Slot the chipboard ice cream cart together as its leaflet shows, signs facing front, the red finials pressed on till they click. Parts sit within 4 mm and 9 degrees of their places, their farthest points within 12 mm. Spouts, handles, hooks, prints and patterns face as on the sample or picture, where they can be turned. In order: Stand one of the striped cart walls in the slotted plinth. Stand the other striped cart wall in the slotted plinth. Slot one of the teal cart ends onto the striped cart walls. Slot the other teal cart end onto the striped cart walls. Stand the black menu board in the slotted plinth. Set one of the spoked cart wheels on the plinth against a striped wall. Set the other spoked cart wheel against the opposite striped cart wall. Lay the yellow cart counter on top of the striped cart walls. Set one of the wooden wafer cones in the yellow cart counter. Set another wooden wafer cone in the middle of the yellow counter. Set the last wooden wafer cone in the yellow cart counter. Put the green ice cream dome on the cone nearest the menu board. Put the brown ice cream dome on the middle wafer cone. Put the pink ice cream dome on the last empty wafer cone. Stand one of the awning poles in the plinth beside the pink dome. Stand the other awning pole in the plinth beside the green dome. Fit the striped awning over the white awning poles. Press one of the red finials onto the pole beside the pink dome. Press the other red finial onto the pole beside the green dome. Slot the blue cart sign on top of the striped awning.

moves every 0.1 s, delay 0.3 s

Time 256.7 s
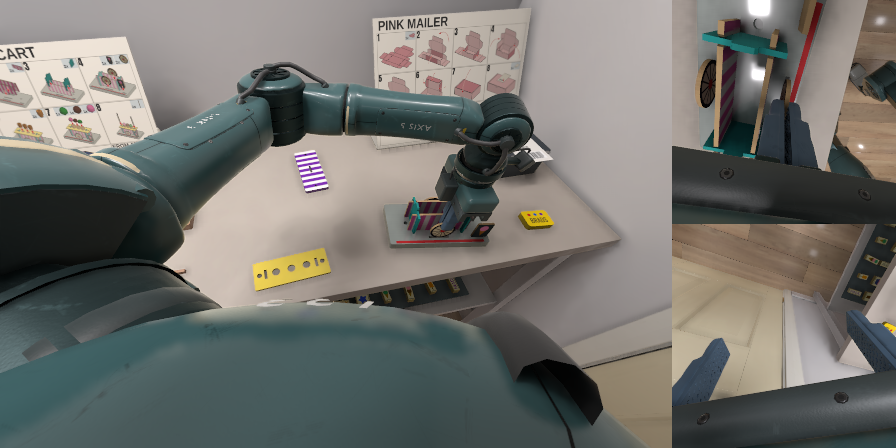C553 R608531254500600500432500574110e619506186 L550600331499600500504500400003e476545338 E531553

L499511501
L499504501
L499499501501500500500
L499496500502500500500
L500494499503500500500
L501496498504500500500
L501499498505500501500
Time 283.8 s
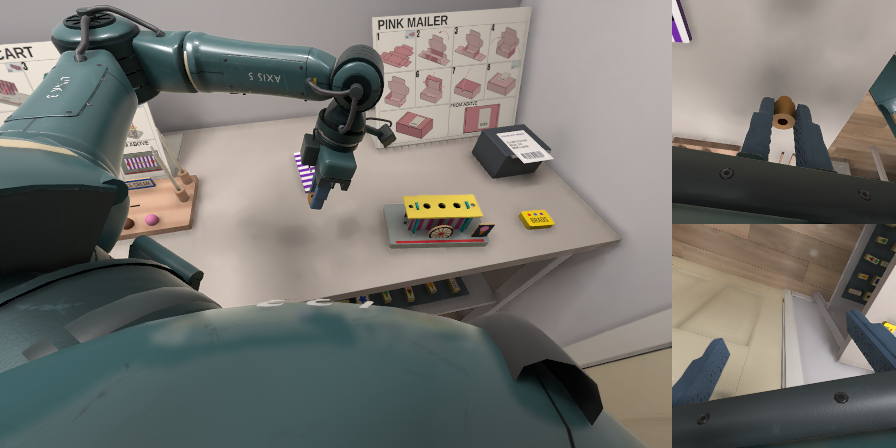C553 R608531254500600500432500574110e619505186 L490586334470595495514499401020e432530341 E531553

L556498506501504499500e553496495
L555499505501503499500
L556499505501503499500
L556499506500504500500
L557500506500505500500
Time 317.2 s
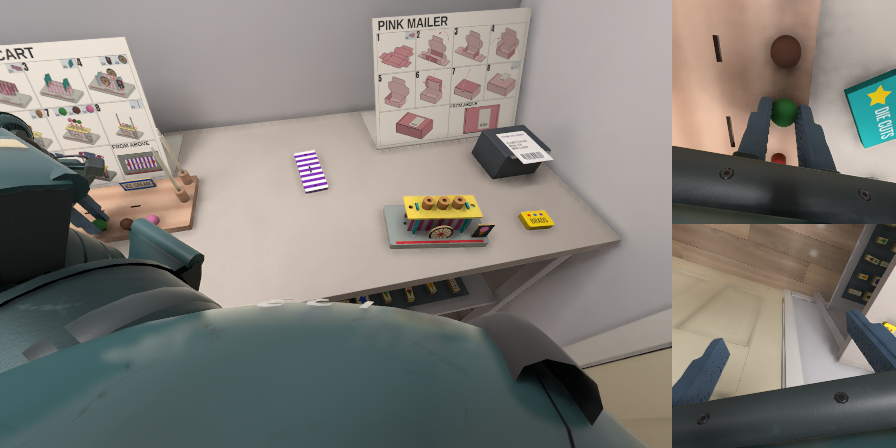C553 R608532254500600500432500574110e619506186 L373605334499600500501500400023e374542260 E531553

L554493500500501499500e499499513
L555495501e499501517
L556495501500500499500e500500524
L555495501e501498529
L555495501e503496535
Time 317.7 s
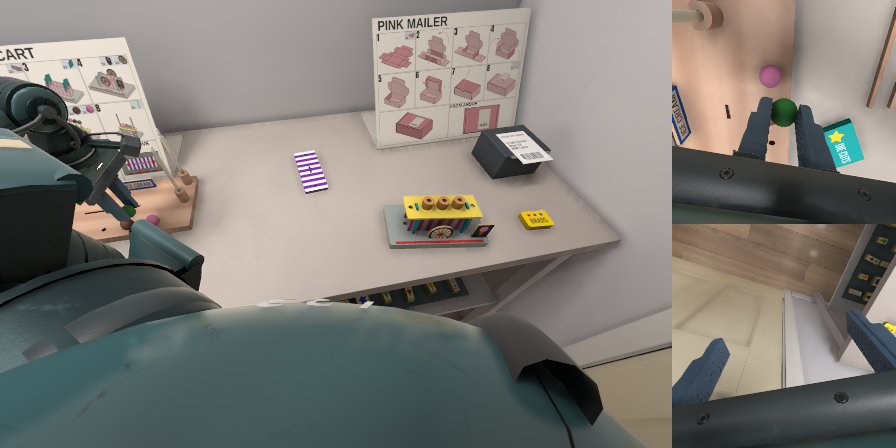C553 R608532254500600500432500574110e619506186 L397596335499600500500500400023e373540263 E531553

L554494500e506494540
L554495500499500499500e508493543
L554495501
L553495502
L554495501
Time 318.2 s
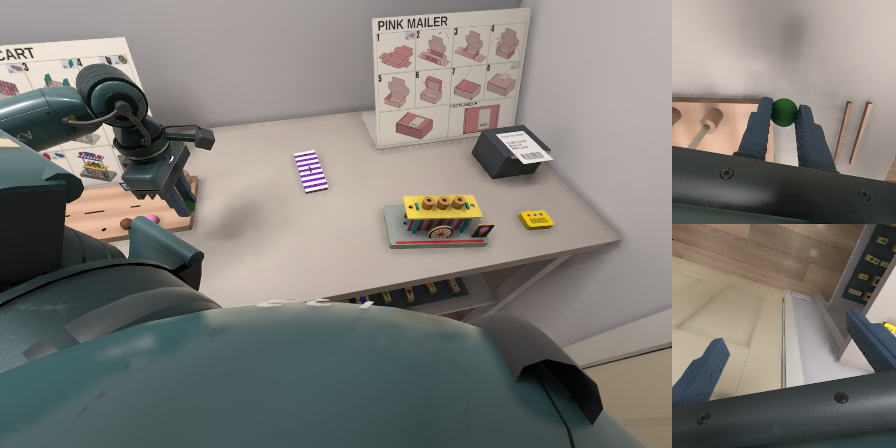C553 R608532254500600500432500574110e619506186 L427593336499600501500501400023e374539280 E531553

L554495500
L554495501500499500500
L553495502
L554495502
L554495502
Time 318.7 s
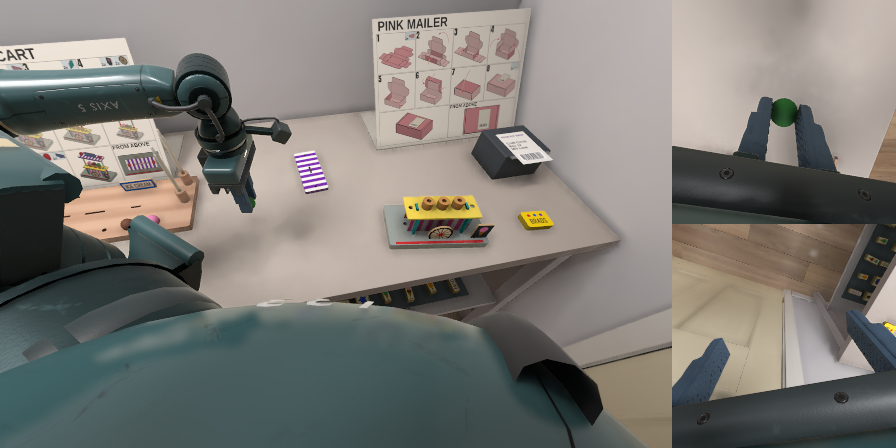C553 R608532254500600500432500574110e619506186 L458591337499600501500501400023e385532308 E531553

L553495502e551488534
L554495502e553487529
L555494503
L554495503
L554495502
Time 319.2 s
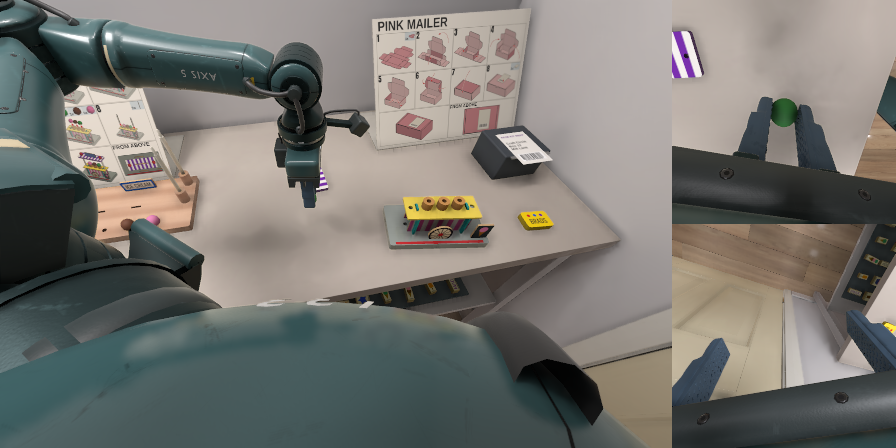C553 R608532254500600500432500574110e619506186 L488588338499600500501500400023e410525332 E531553

L554495502
L555495502501500500500
L555495503e556494501
L555495503
L554495503
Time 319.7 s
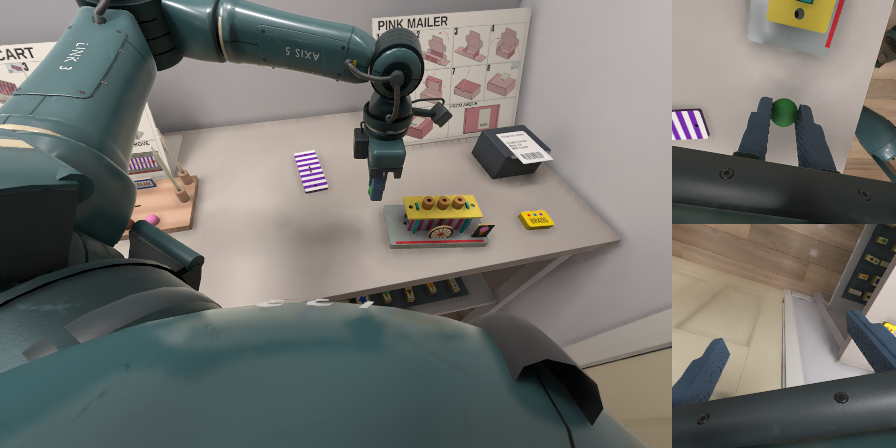C553 R608532254500600500432500574110e619506186 L518585339500600500501500400023e440521342 E531553

L554496503
L552498503
L540509503
L524518502
L510514502
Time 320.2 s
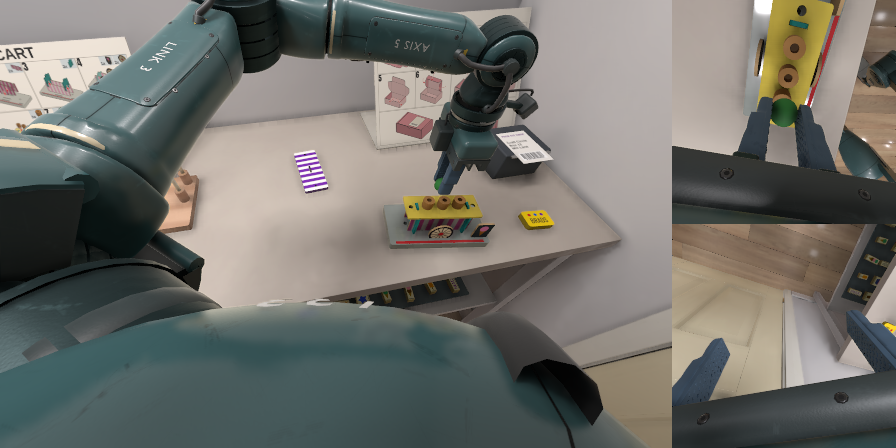C553 R608531254500600500432500574110e619506186 L548582340499600500501500400023e471520340 E531553

hold
hold
hold
hold
L499503499
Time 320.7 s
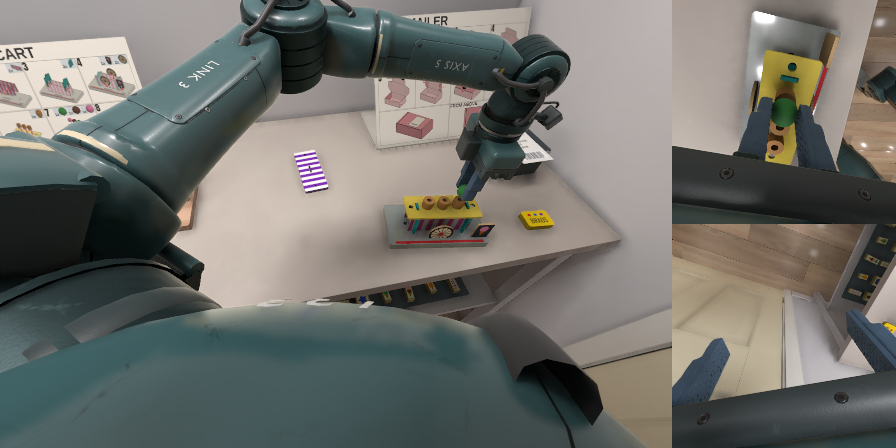C553 R608531254500600500432500574110e619506186 L557587341500600500501500400023e483524336 E531553

L499505499
L500506499
L500506500500500499500
L500507500
L500507500
L500507500
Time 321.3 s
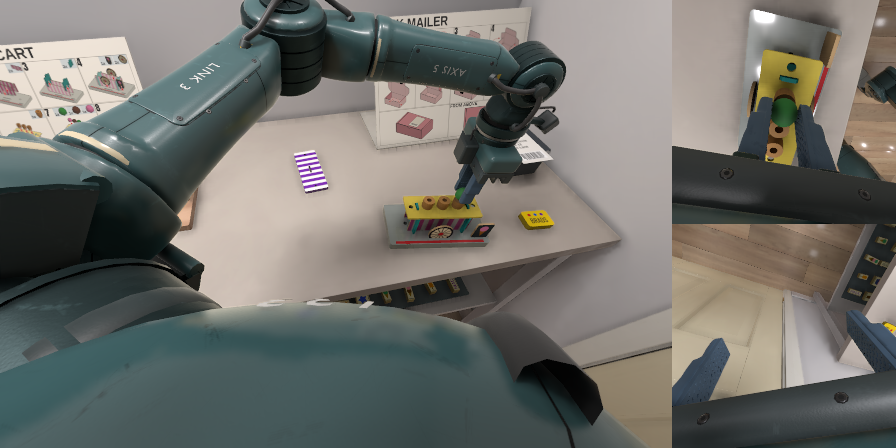C553 R608531254500600500432500574110e619506186 L557589340500600500501500400023e483525336 E531553

L500507500
hold
hold
L500504500
L500501500500500501513
hold
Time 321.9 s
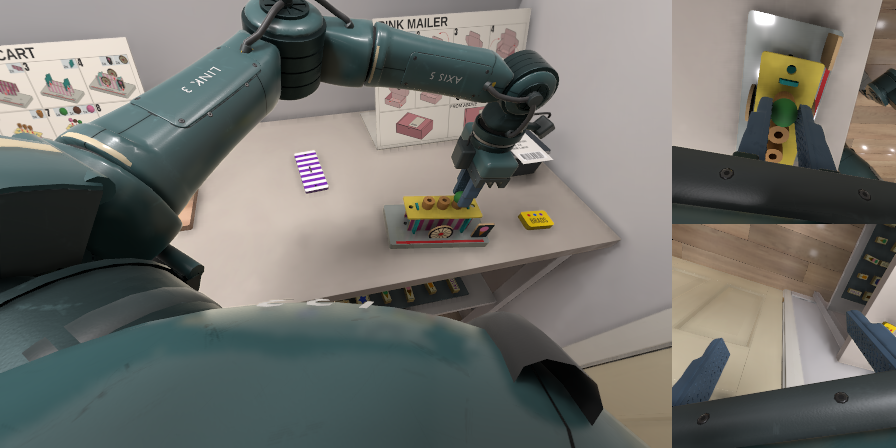C553 R608531254500600500432500574110e619506186 L557591341501600501501501400023e482526336 E531553

hold
hold
L500497500
L499485500
L496473500500500500510
L482472500
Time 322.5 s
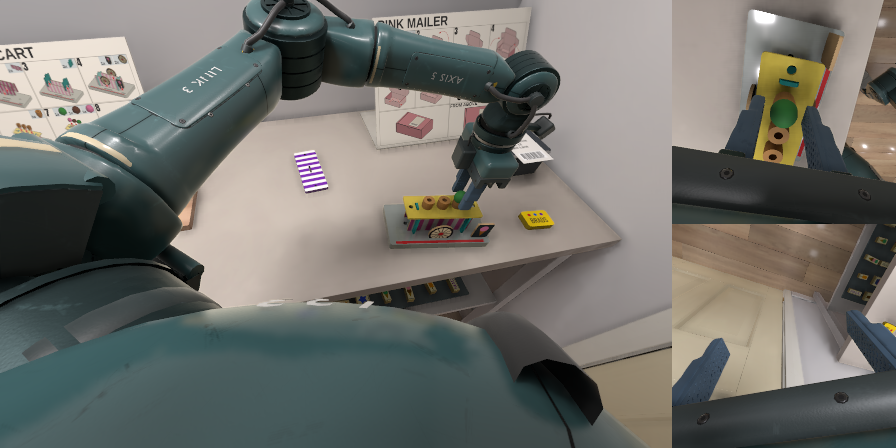C553 R608531254500600500432500574110e619506186 L557592340500600501501501400036e483526336 E531553

L465478500
L453489499
L448499498499500500500
L447504498
L447504498e449499504
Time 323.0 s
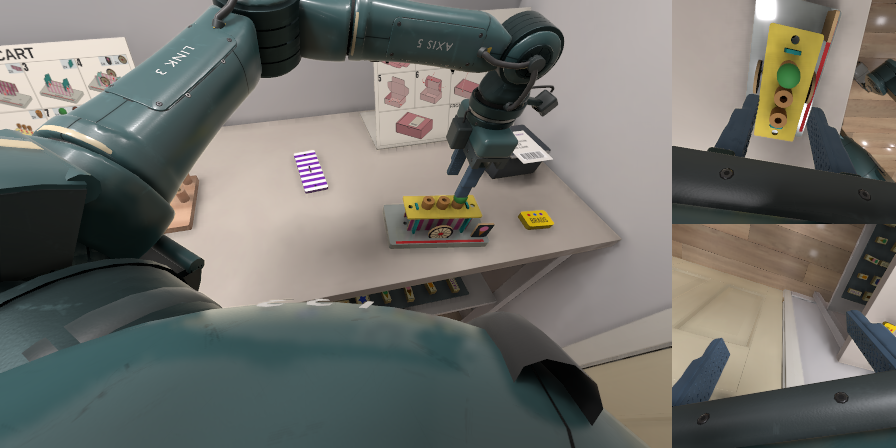C553 R608532254500600500432500574110e619506186 L549580340500600501501501400046e474520338 E531553

L447505498e448498500
L446505498
L447504499
L446505499
L447505498
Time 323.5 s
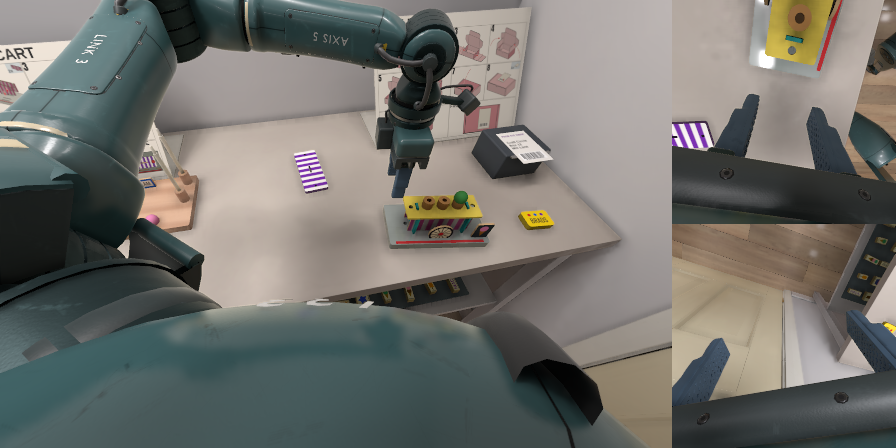C553 R608531254500600500432500574110e619506186 L521581340501600501501501400046e445518342 E531553

L448504498
L448504499499501500500
L447504499
L448504499
L448504499
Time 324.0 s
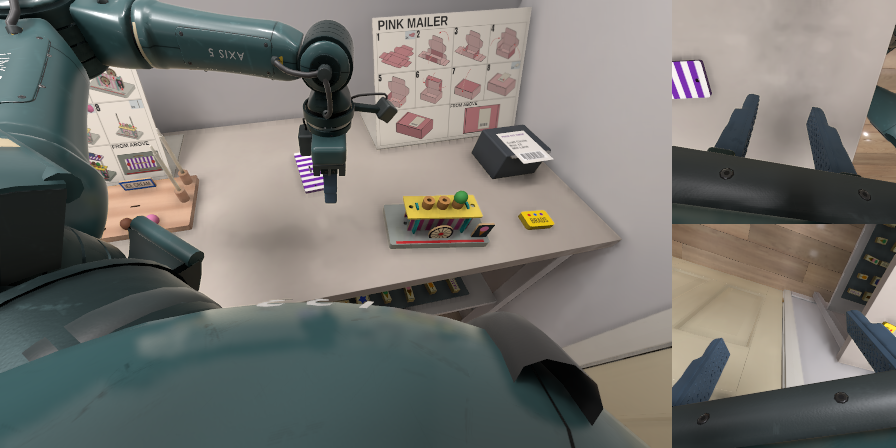C553 R608531254500600500432500574110e619506186 L492583339500600501501501400046e416522335 E531553

L448504499
L449504499
L448504500
L448504500e473516451
L448504500
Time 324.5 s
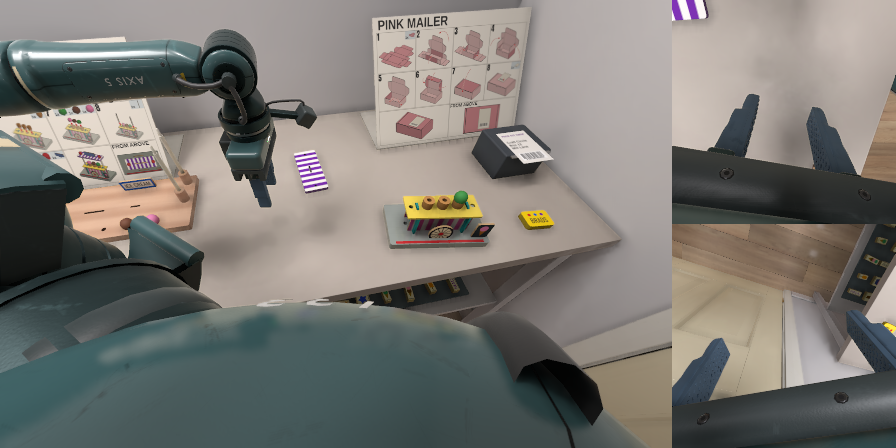C553 R608531254500600500432500574110e619506186 L462586338501600500500500400046e390530315 E531553

L449504500501500500500
L448505500
L447505500e491510458
L447504501e495511464
L448504501e497509468
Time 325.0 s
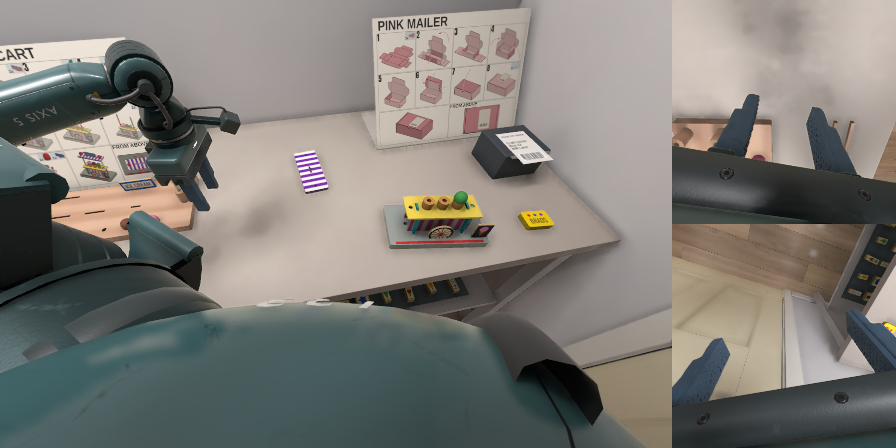C553 R608532254500600500432500574110e619506186 L433588338500600500500500400046e376538288 E531553

L447504501e498504472
L447505500500500501500e499502476
L449510500e500502481
L454516500e500501485
L470523500e501503493
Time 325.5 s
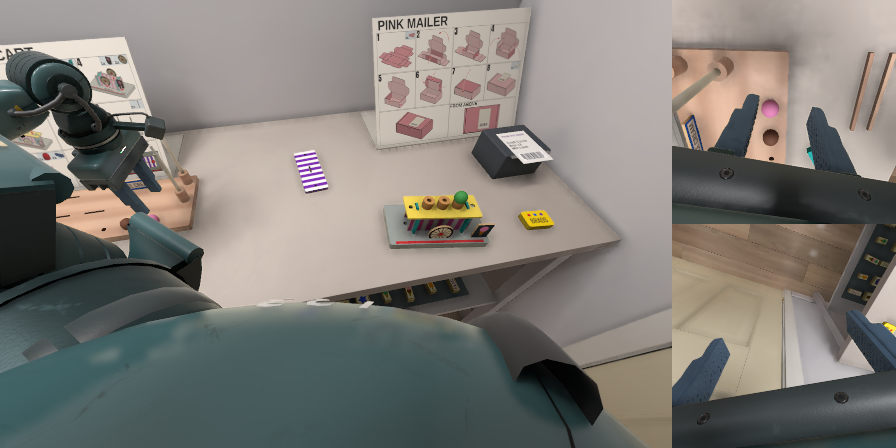C553 R608531254500600500432500574110e619506186 L404590337501600500500500400046e373542269 E531553

L487525500
L497517500
L500506500
hold
hold
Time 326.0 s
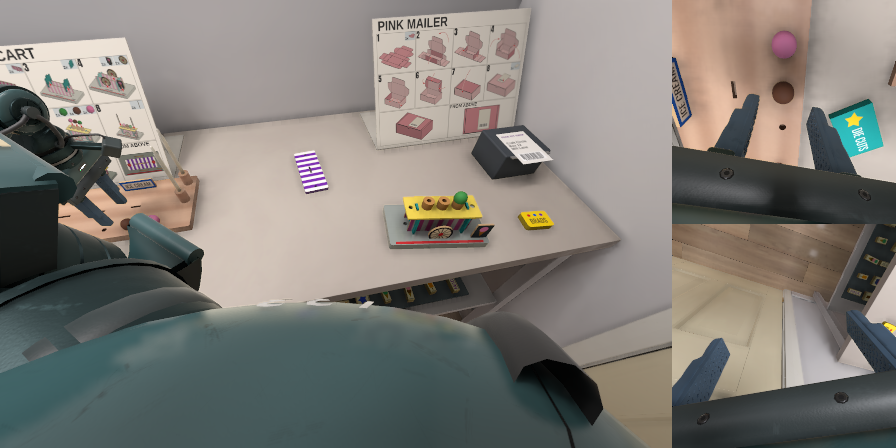C553 R608532254500600500432500574110e619506186 L384600337500600500500500400046e374544262 E531553

L501509501500500500489
L502518501
L501519501
L500514500e500503500
L500507500e501506500
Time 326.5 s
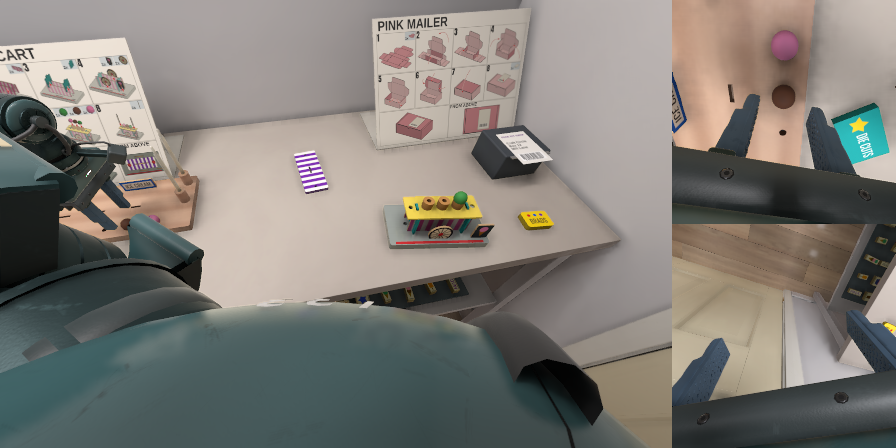C553 R608532254500600500432500574110e619506186 L384603337500600500500500400041e374544263 E531553

Le500502499
L500500500
L500500500500500500483
hold
L500500500
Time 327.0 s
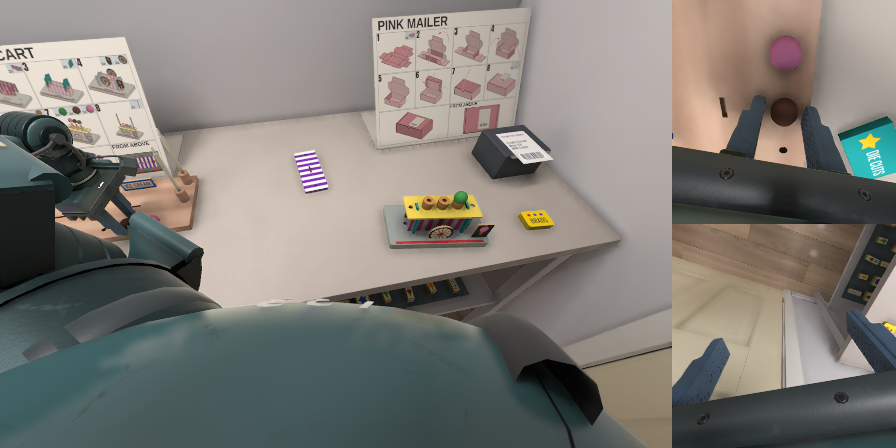C553 R608531254500600500432500574110e619506186 L385609337500600500500500400035e374545263 E531553

hold
L500498500
L500485500
L502471500e500498498
L510462500e500499500
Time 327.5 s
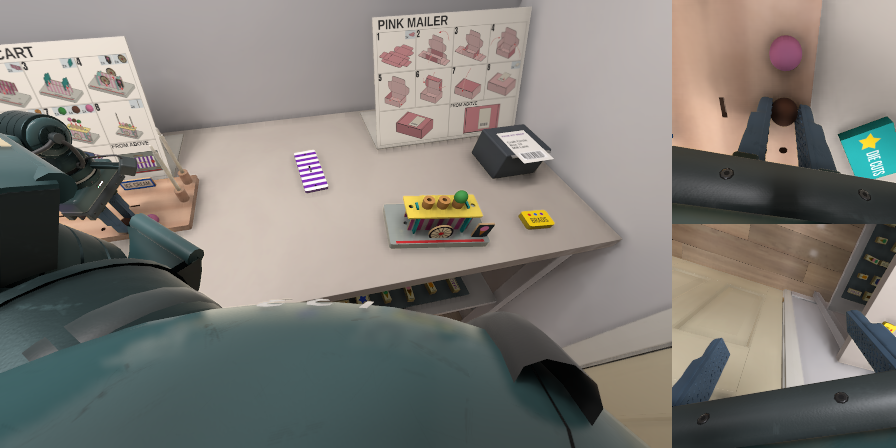C553 R608531254500600500432500574110e619506186 L385609337500600500500500400023e374544263 E531553

L521461500
L536472500
L548488500e500498518
L555495500e500499522
L556496500e501497527
